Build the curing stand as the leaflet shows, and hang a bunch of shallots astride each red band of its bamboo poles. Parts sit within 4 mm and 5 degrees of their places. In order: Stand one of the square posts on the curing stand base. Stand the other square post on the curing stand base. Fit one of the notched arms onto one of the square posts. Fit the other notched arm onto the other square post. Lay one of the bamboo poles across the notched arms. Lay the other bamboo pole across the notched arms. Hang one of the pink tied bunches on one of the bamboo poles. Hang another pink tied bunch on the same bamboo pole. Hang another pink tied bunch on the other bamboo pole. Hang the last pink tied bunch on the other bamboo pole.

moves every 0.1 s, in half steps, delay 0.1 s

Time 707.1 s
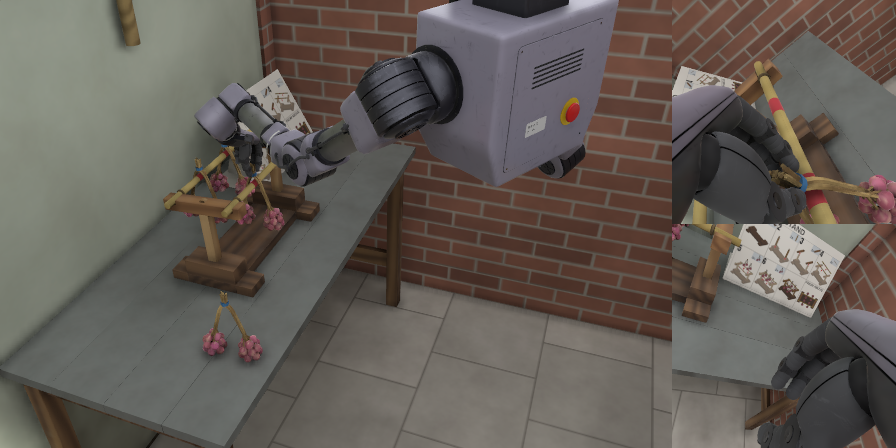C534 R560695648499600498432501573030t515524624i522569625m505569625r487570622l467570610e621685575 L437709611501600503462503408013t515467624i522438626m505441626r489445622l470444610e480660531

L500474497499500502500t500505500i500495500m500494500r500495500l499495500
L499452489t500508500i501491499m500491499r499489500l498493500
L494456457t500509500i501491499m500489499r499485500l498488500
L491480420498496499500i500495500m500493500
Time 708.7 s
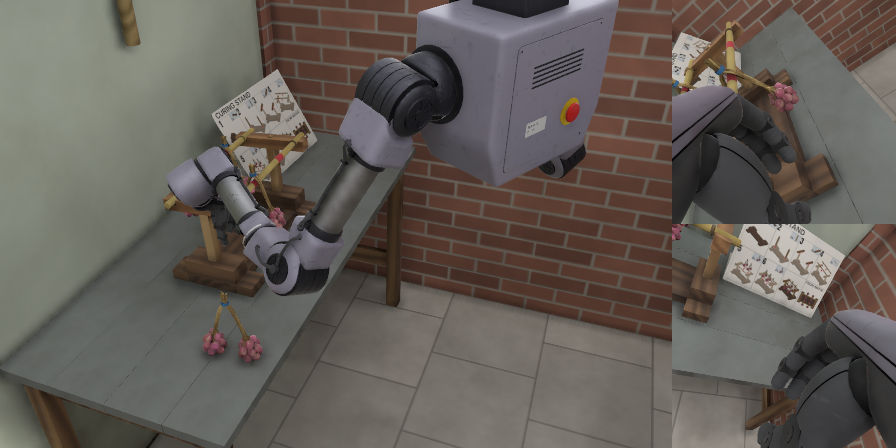C534 R560695648499600498432501573030t515524624i522569625m505569625r487570622l467570610e621685575 L429717546500600500471500404034t515478624i523428625m505429625r487428622l467428610e475680468

L489526406500496500500
L491522420498496499500
L492518434
L495514452500498500500
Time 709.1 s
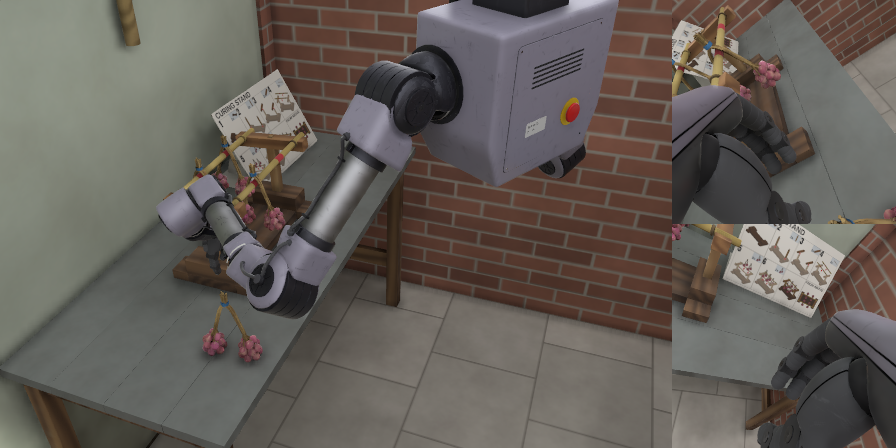C534 R560695648499600498432501573030t515524624i522569625m505569625r487570622l467570610e621685575 L427722527500600500474500403034t515478624i523428625m505429625r487428622l467428610e471671445

L496508476
L499504492
hold
hold
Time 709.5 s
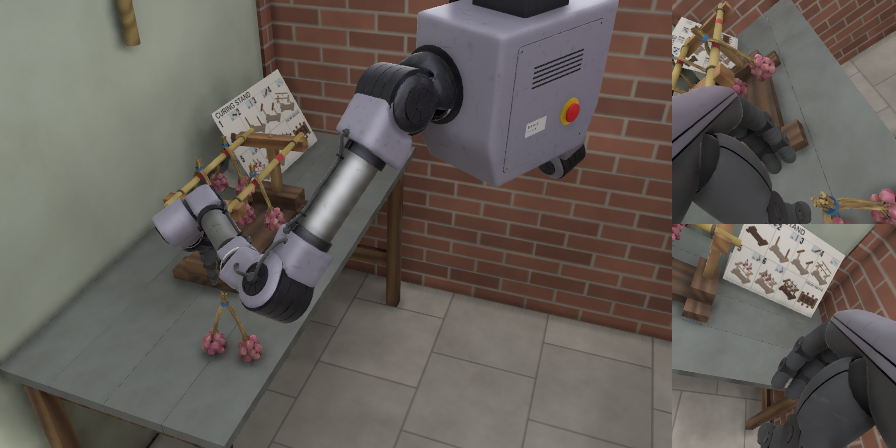C534 R560695648499600498432501573030t515524624i522569625m505569625r487570622l467570610e621685575 L427723523499600500474500403034t515478624i523428625m505429625r487428622l467428610e470666438

L501526498
L501554498
L503572500498502499500
L500570500
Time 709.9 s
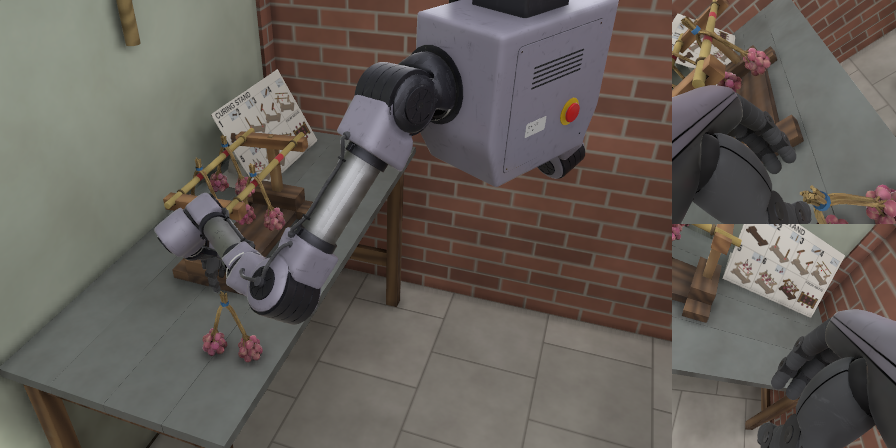C534 R560695648499600498432501573030t515524624i522569625m505569625r487570622l467570610e621685575 L427730522500600500474500403034t515478624i523428625m505429625r487428622l467428610e472669440

L500558500
L500542500
L500524500
L500510500
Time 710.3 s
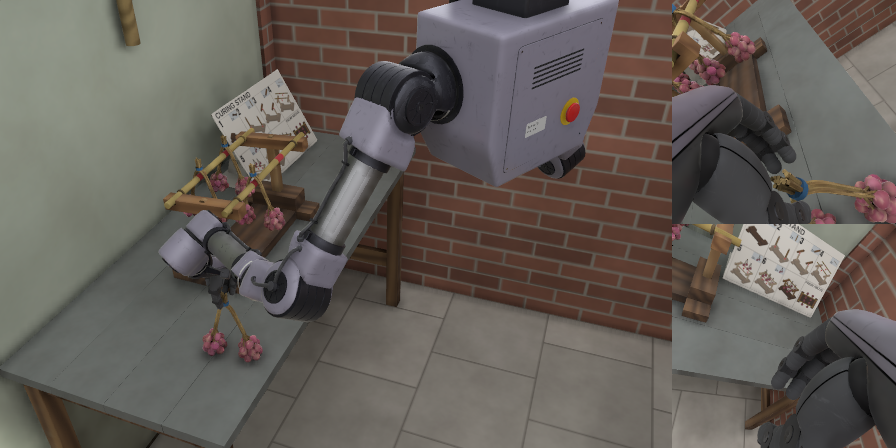C534 R560695648499600498432501573030t515524624i522569625m505569625r487570622l467570610e621685575 L427741522500600499474499404034t515478624i523428625m505429625r487428622l467428610e476675447

hold
hold
Lt500497500i500504500m500503500r500504500l501503500
Lt500495500i500505500m500505500r500505500l501504500
Lt500495500i499505500m500505500r500505500l501504500
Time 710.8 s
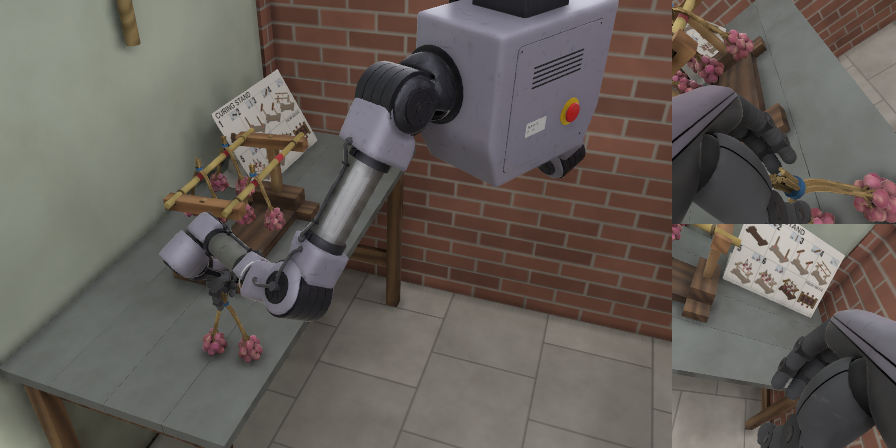C534 R560695648499600498432501573030t515524624i522569625m505569625r487570622l467570610e621685575 L427742522500600499474499404029t515475624i522432625m505431625r487431622l467431610e477676448

Lt500496500i499505500m500505500r500505500l501506500
Lt500496500i499505500m500505500r500505500l501506500
Lt500496500i499506500m500505500r500505500l501506500
Lt500496500i499506500m500505500r500505500l501506500
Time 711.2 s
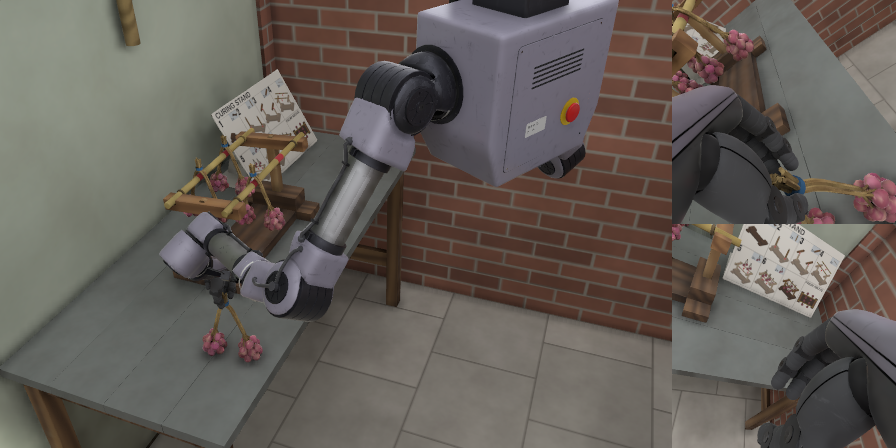C534 R560695648499600498432501573030t515524624i522569625m505569625r487570622l467570610e621685575 L427742522500600499474499404019t515471624i522437626m505437625r488437622l469437610e477676448

Lt500496500i499506500m500505500r500505500l501505500
Lt500496500m500505500r500505500
Lt500497499i500502499m500500499r501506500l501504500
Lt500492498i500504498m500500499
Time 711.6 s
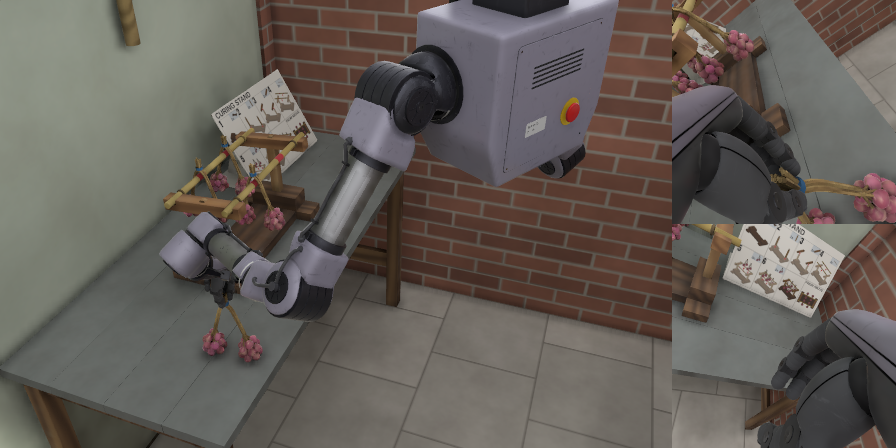C534 R560695648499600498432501573030t515524624i522569625m505569625r487570622l467570610e621685575 L427742522500600499474499404012t515469625i521442626m505442626r488443622l470442610e477676448

Lt501490497i500505498m500501499
L500484500m500502499
L502454501t501490497i499508498m500504499r500502500l500502499
L515428504500498500500t501490497
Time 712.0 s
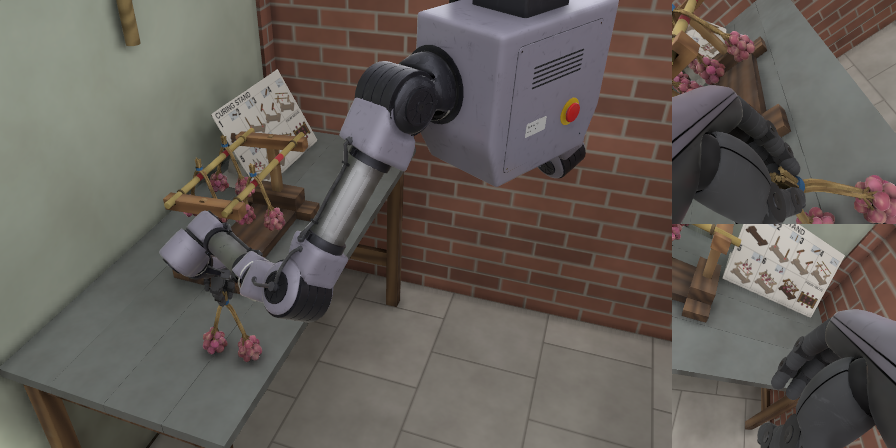C534 R560695648499600498432501573030t515524624i522569625m505569625r487570622l467570610e621685575 L427738522500600499474499404010t515466624i521442626m505441625r489447622l470446610e476674445

L536412509500496500500m500505498
L555416515501494498500t501488497i499508497m500505498
L561426517501494498500t502487496
L554446516501496498500i499508497m500505498
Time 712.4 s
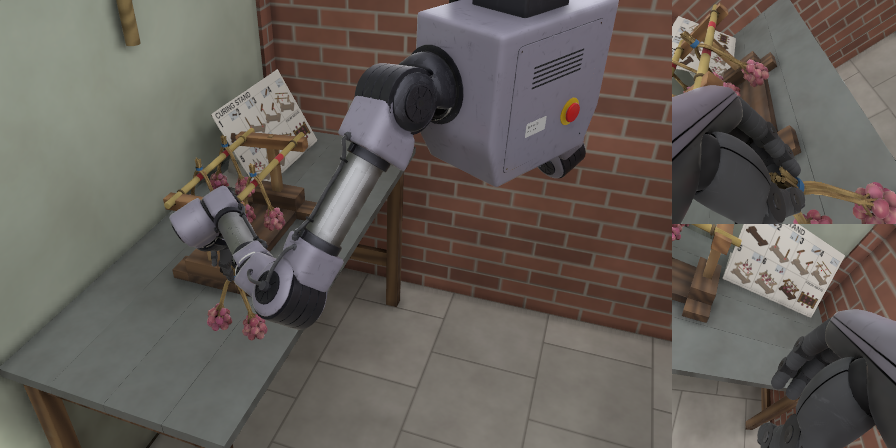C534 R560695648499600498432501573030t515524624i522569625m505569625r487570622l467570610e621685575 L435723524500600499477499403010t515466624i521443626m505441625r489448622l471447609e474669437

L544458513501496498500
L529472509
hold
L502496501
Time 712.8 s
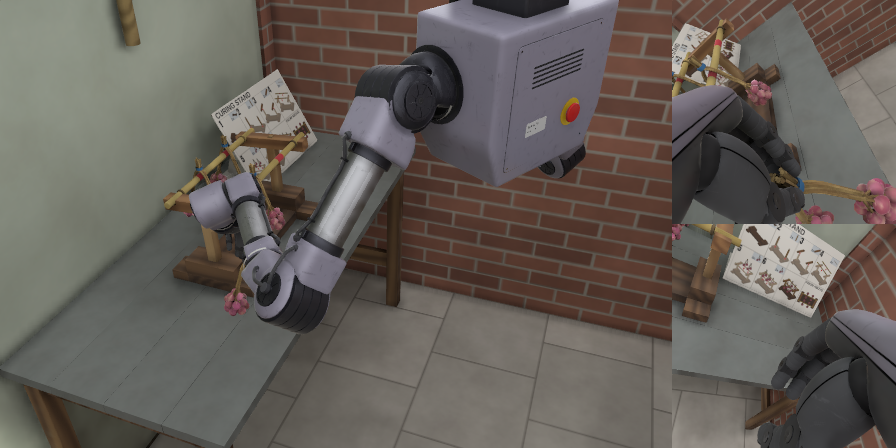C534 R560695648499600498432501573030t515524624i522569625m505569625r487570622l467570610e621685575 L443715527500600500479500402009t515466624i521443626m505441625r489448622l471447609e476667433

hold
hold
B502497498
B505488491
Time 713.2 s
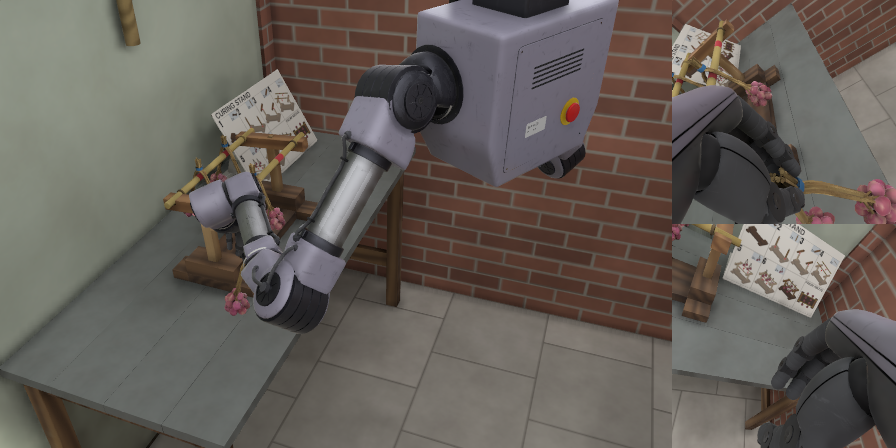C534 R560695648499600498432501573030t515524624i522569625m505569625r487570622l467570610e621685575 L443715527500600500479500402009t515466624i521443626m505441625r489448622l471447609e475667433

B508474482
B512460472
B515449465
B518443460
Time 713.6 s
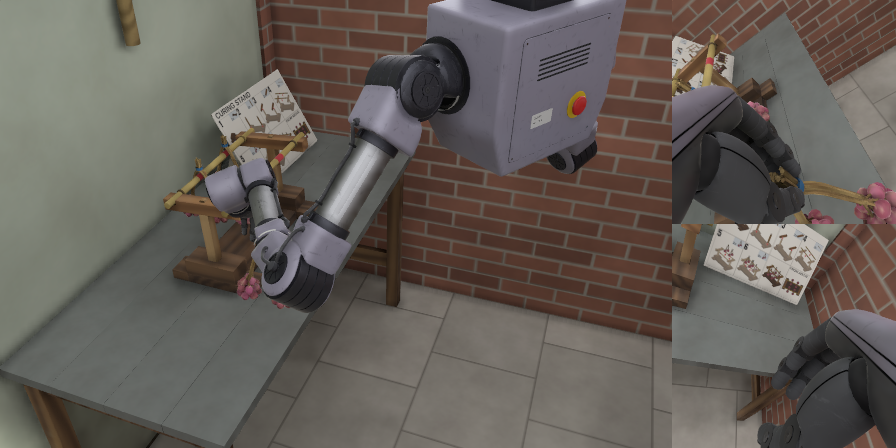C534 R576695658499600498437501577030t515524624i522569625m505569625r487570622l467570610e629685580 L452715544500600500473500404009t515466624i521443626m505441625r489448622l471447609e478667445

B519440457
B518440457
B517442459
B515449464
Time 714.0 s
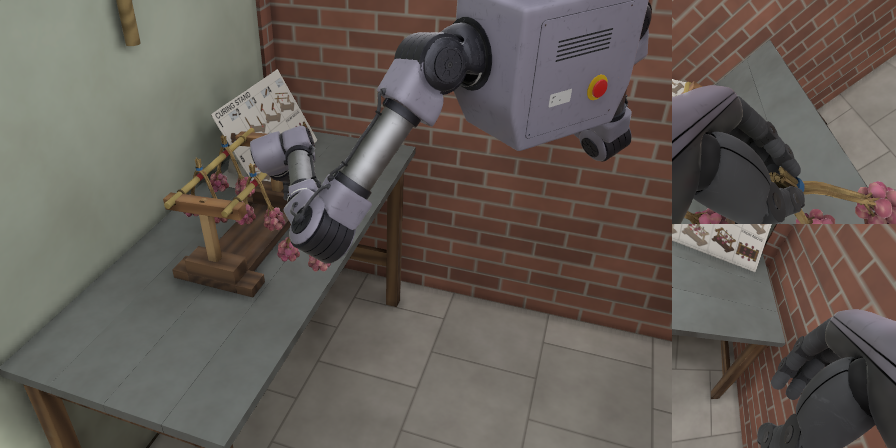C534 R610695677499600498446501584030t515524624i522569625m505569625r487570622l467570610e654685593 L474715579500600500462500408009t515466624i521443626m505441625r489448622l471447609e487667477

B513459471
B509471479
B505485489
hold
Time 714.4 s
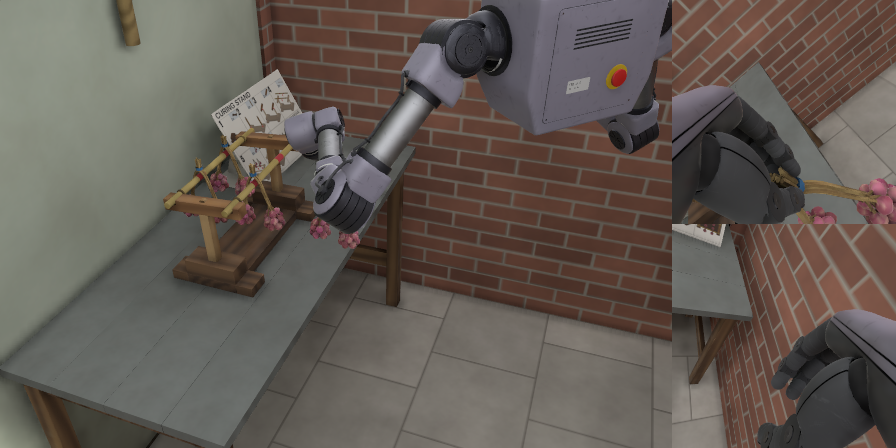C534 R634694687499600499453501588030t515524624i522569625m505569625r487570622l467570610e672685600 L490715600500600500455500411009t515466624i521443626m505441625r489448622l471447609e496667499

hold
hold
hold
hold
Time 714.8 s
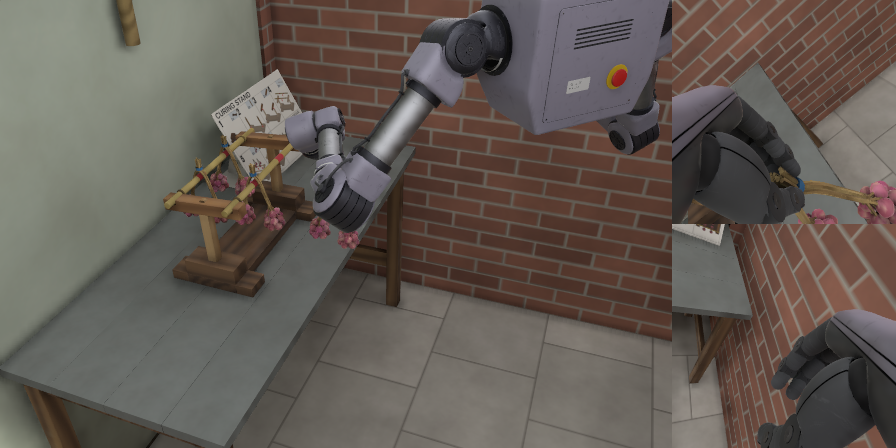C534 R633695686499600498453501588030t515524624i522569625m505569625r487570622l467570610e673685600 L489715599500600500455500411009t515466624i521443626m505441625r489448622l471447609e496667500

hold
L499494502
L490474512500498500500
L477448525t503488496m500506497
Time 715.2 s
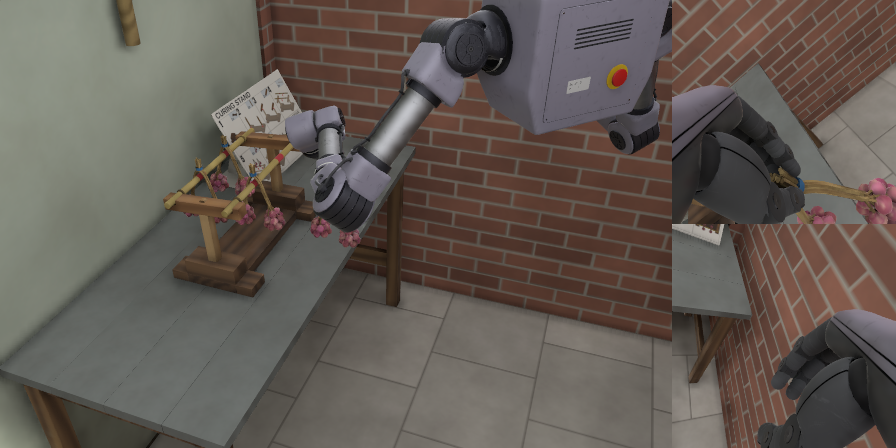C534 R633695686499600498453501588030t515524624i522569625m505569625r487570622l467570610e673685600 L489713600500600500455500411009t515466624i521443626m505441625r489448622l471447609e495666501

L467424537500496500500
L462410544501496498500
L458402548501496498500
L458400548500494500500
